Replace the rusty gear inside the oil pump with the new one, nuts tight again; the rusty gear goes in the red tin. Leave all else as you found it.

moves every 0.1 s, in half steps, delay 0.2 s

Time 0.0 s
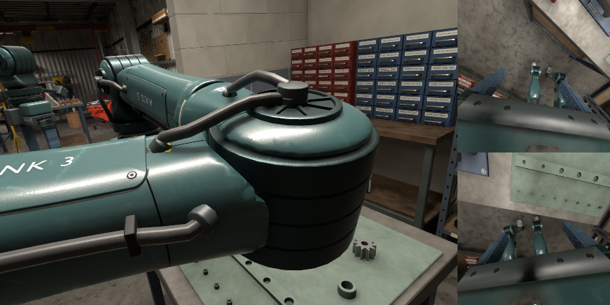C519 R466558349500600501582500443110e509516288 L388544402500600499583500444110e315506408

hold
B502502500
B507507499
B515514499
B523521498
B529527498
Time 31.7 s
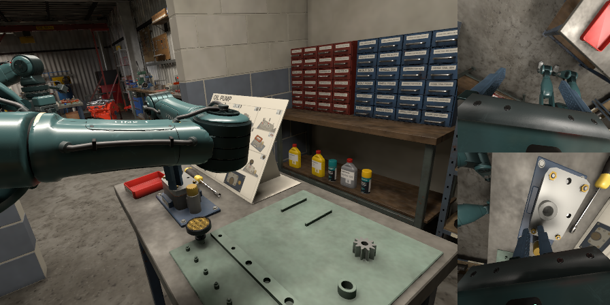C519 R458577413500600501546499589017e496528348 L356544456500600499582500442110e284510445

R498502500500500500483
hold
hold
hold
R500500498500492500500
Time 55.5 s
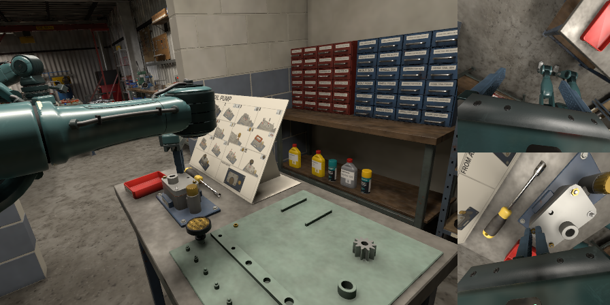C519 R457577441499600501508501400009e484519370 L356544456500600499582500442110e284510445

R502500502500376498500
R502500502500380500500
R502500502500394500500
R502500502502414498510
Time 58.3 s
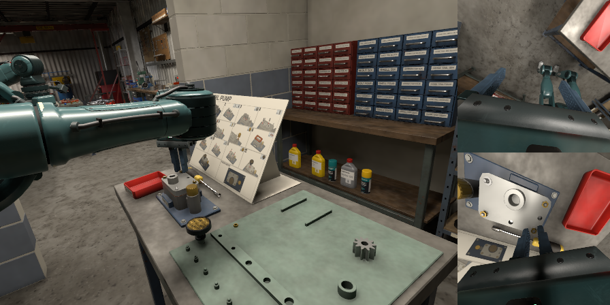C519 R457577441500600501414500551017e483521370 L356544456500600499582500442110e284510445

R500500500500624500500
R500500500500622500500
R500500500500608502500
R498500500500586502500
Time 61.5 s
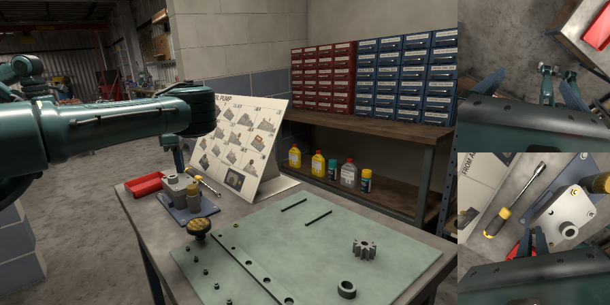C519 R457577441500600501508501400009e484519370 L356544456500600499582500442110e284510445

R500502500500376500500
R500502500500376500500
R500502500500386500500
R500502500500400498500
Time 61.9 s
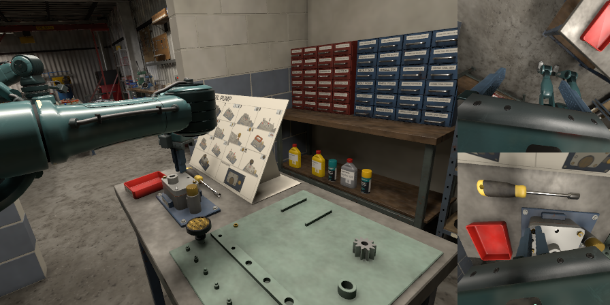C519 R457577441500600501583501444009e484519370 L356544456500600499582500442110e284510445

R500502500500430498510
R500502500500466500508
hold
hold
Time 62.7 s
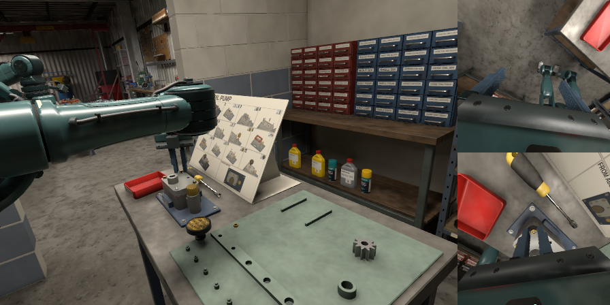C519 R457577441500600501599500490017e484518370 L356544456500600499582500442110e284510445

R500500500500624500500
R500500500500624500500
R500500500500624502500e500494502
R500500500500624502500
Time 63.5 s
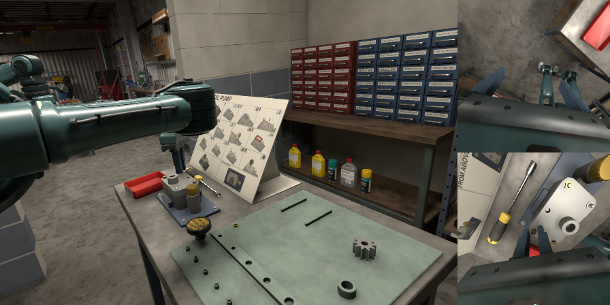C519 R457577441500600501470501405017e484518370 L356544456500600499582500442110e284510445

R500500500500624500500
R500502500500622500500
R500500500500622500500
R500500500500624500500
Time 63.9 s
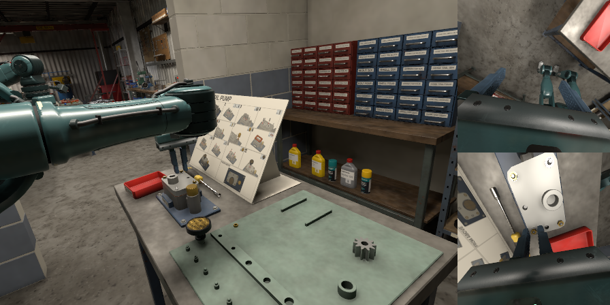C519 R457577441500600501407500464017e484519370 L356544456500600499582500442110e284510445

R500500500500624500500
R500500500500624500500
R500500500500624500500
R500500500500624500500
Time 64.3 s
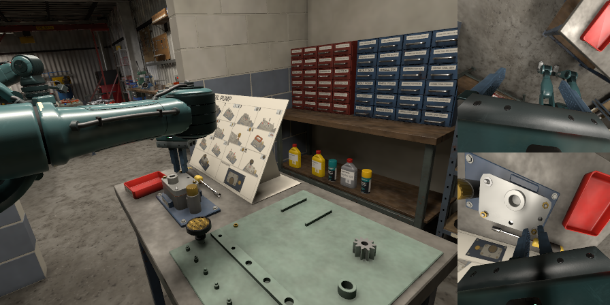C519 R457577441500600500414500550017e484520370 L356544456500600499582500442110e284510445

R500500500500624500500
R500500500500624500500
R500500500500614500500
R500500500500600500500
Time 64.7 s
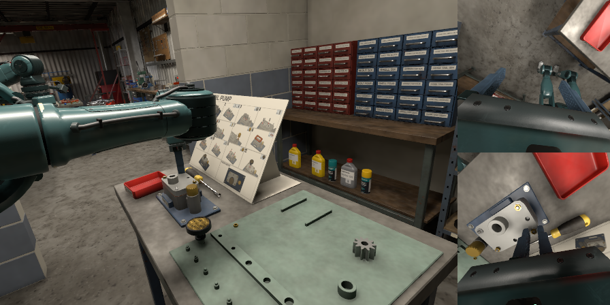C519 R457577441500600501486499599017e484521370 L356544456500600499582500442110e284510445

R500500500500570500500
R498500500500534500500
hold
R500500500
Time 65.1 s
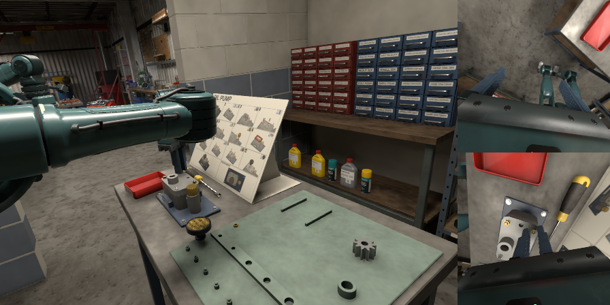C519 R457577441500600501546499589017e484522370 L356544456500600499582500442110e284510445

hold
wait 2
R502498500500500500483
hold
hold
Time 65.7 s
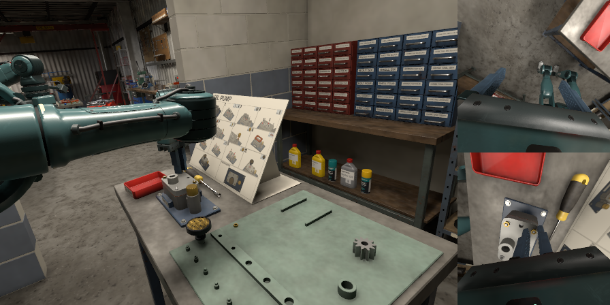C519 R457577441500600501547499588017e483522370 L356544456500600499582500442110e284510445

hold
R500500500500492500500
R500500500500450500500
R500500500500404500500
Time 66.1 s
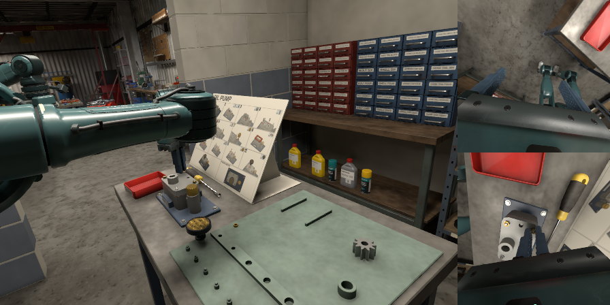C519 R457577441500600501547499588009e484521370 L356544456500600499582500442110e284510445

R500500500500382500500
R500500500500378500500
R500500500500376500500
R500500500500374500500
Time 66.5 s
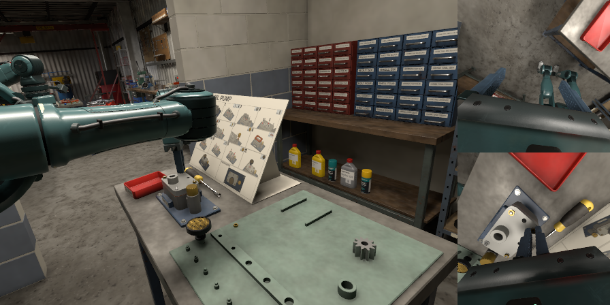C519 R457577441500600501492499600009e484521370 L356544456500600499582500442110e284510445

R500500500500376500500
R500500500500376500500
R500500500500376500500
R500500498500376500500
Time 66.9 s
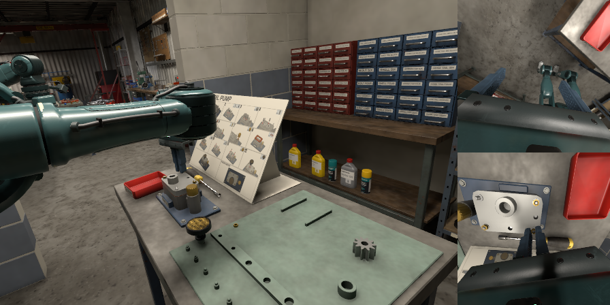C519 R457577441500600500417499556009e484520370 L356544456500600499582500442110e284510445

R500500498502376500500
R502500498500376500500
R502500500500378498500
R502500500500376498500
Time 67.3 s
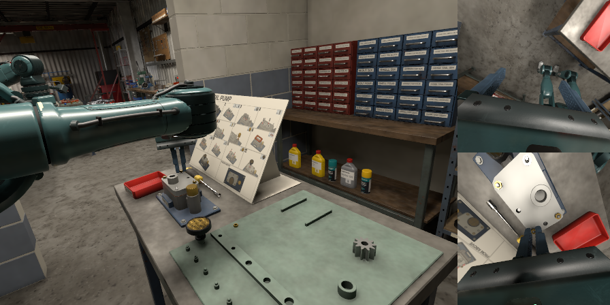C519 R457577441500600501405500470009e484520370 L356544456500600499582500442110e284510445

R502500500500376500500
R502500500500376500500
R502498500500378498500
R502498500500376498500
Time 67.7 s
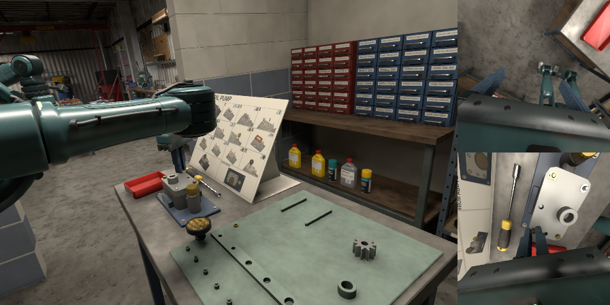C519 R457577441500600501464500407009e484519370 L356544456500600499582500442110e284510445

R502498500500376500500
R502498500500376500500
R502498500502376500500
R502498500502380498500
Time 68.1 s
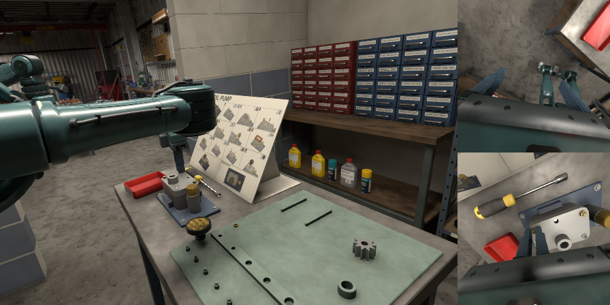C519 R457577441500600500551501414009e484519370 L356544456500600499582500442110e284510445

R502498502500392498500
R502498502500412500510
R502500502500450500508
R502500502500482500500
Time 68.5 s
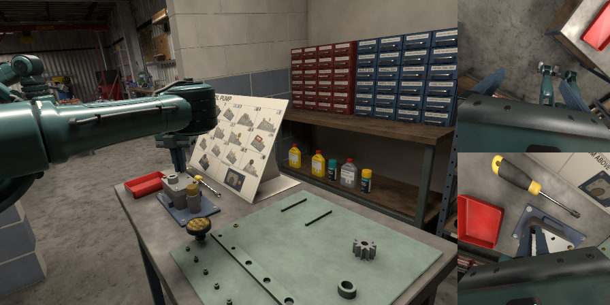C519 R457577441500600501598500481009e484518370 L356544456500600499582500442110e284510445

R498500500
R498500498500508500500
R498500498500550500500
R500500500500596500500
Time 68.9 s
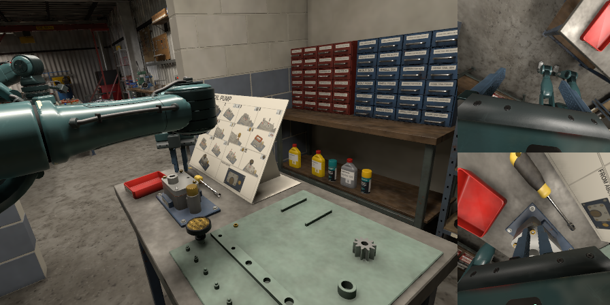C519 R457577441500600500600500504017e484518370 L356544456500600499582500442110e284510445

R500500500500618500500
R500500500500622500500
R500500500500624500500
R500500500500626500500
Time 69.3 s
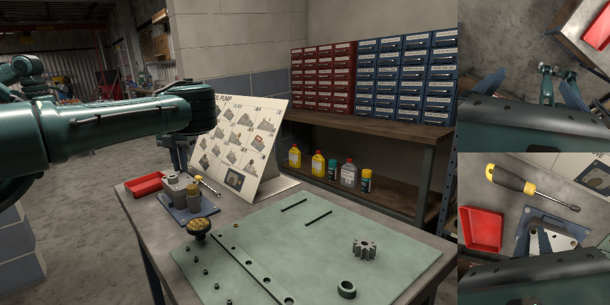C519 R457577441500600501586501449017e484518370 L356544456500600499582500442110e284510445

R500500500500624500500
R500500500500624500500
R500500500500624500500
R498500500502624500500
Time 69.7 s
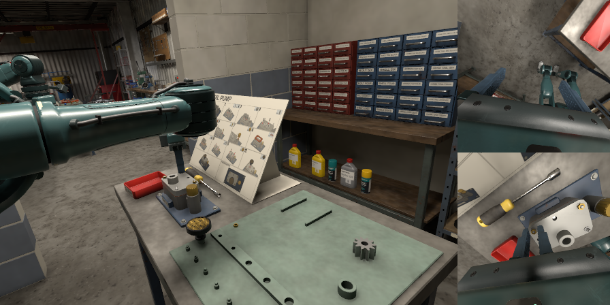C519 R457577441500600500514500401017e484519370 L356544456500600499582500442110e284510445

R498500500502624500500
R500500500500624502500e500494502
R502500500500624502500
R500500500500624500500
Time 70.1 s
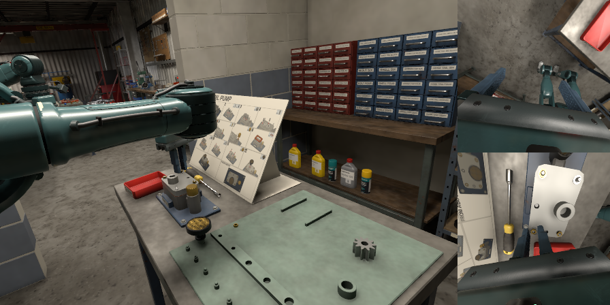C519 R457577441500600501432501427017e484520370 L356544456500600499582500442110e284510445

R500500500500624500500
R500500500500622500500
R500500500500622500500
R500500500500624500500
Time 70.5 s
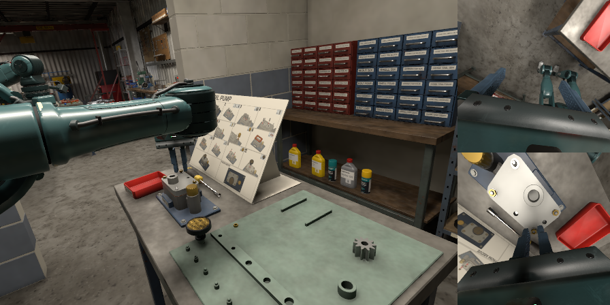C519 R457577441500600501400500508017e484519370 L356544456500600499582500442110e284510445

R500500500500624500500
R500500500500624500500
R500500500500624500500
R500500500500622500500
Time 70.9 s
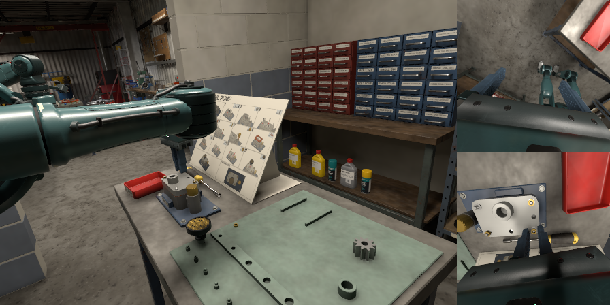C519 R457577441500600501444499583017e484520370 L356544456500600499582500442110e284510445

R500500500500608500500
R500500500500586500500
R500500500500552500500
hold
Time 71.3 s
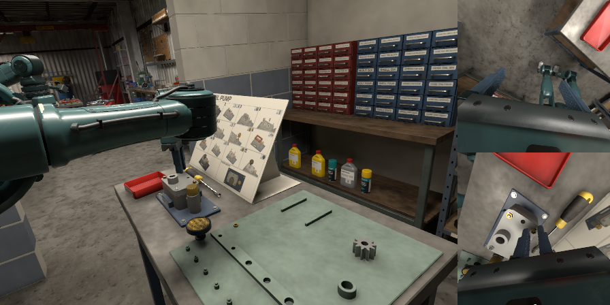C519 R457577441500600501526499597017e484521370 L356544456500600499582500442110e284510445

hold
hold
R498502500
R498502500500500502483
hold
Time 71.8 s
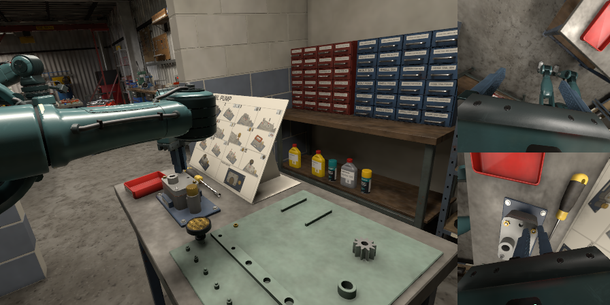C519 R457577441500600501547499588017e484521370 L356544456500600499582500442110e284510445

R500500500500500500500
hold
R500500500500492500500
R500500500500450500500
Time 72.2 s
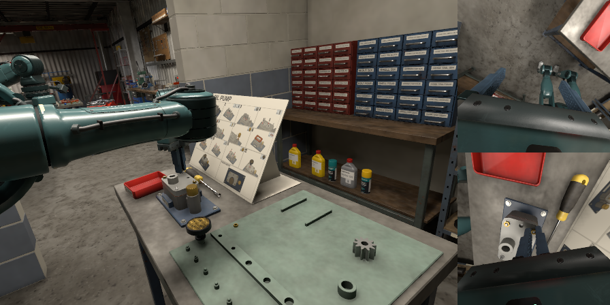C519 R457577441500600501547500588009e484521370 L356544456500600499582500442110e284510445

R500500500500404500500
R500500500500380500500
R500500500500378498500
R500500500502376498500
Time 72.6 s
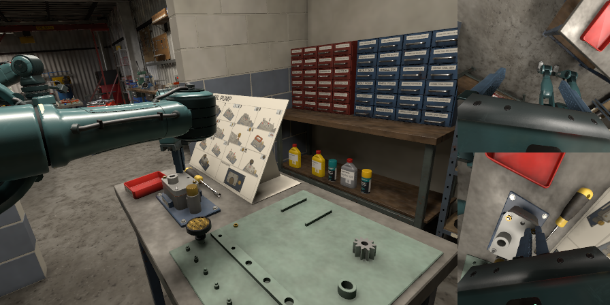C519 R457577441499600500514500599009e483521370 L356544456500600499582500442110e284510445

R500500500502376500500
R500500502500376500500
R500500502500376500500
R500500502500376500500
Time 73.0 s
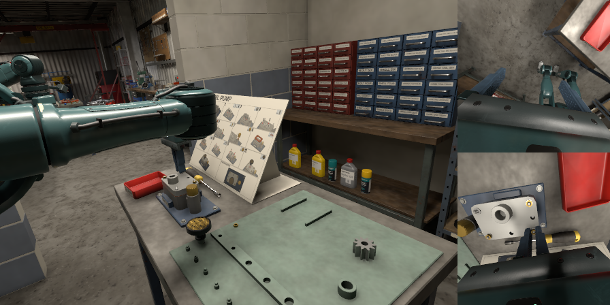C519 R457577441500600501432499573009e484520370 L356544456500600499582500442110e284510445

R500500502500376500500
R500500502500376500500
R500500502502376500500
R500500502502376500500
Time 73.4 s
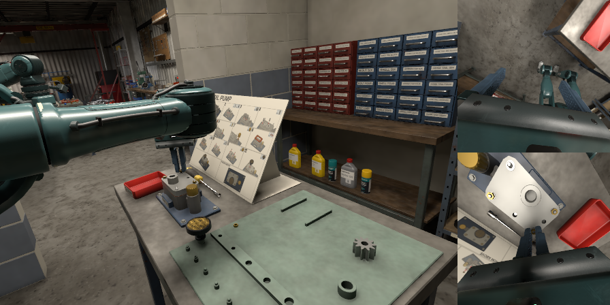C519 R457577441500600500400500492009e483520370 L356544456500600499582500442110e284510445

R500500502500376500500
R498500502500376500500
R498500500500376500500
R498500500500376500500
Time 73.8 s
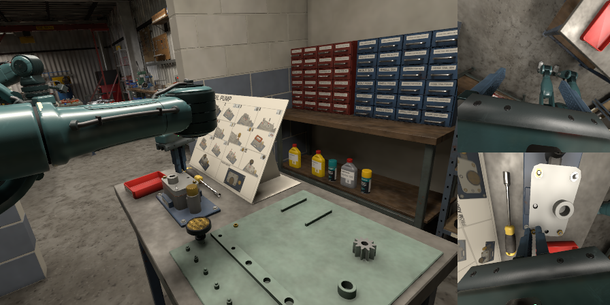C519 R457577441500600501444500417009e484519370 L356544456500600499582500442110e284510445

R498500500500376500500
R498500500500376500500
R498500500500378500500
R498500500500392500500
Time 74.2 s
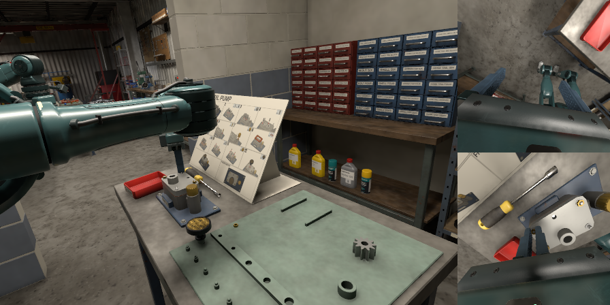C519 R457577441500600501530500405009e484519370 L356544456500600499582500442110e285510445

R500500500500410500500
R500500500500428500500
R500500500500446500500
R500496500500468500500
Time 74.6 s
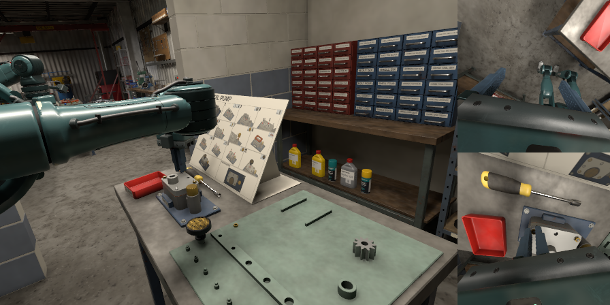C519 R457577441500600501588500453009e484518370 L356544456500600499582500442110e284510445

R500492500
hold
hold
hold
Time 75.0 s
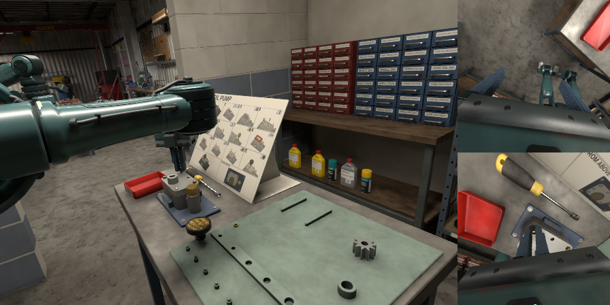C519 R457576441500600501598500478009e484518370 L356544456500600499582500442110e284510445

R502492498500512500500
R504482494500528500500
R514474480500550500500
R529476461500570500500
